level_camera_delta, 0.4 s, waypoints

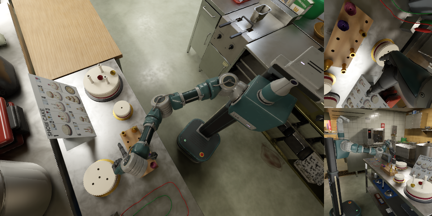R -147 785 84, -54 57 62, -3 72 -69, 71, tips 15 -13 123, 15 104 124, 6 43 74, -10 41 66, -21 39 59. Base. Camera 1822, 7 91 40, 100 -8 0

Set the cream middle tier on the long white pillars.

R505519468517452488500t500501500i500502499m500500500r500500500l500500500 B500500500
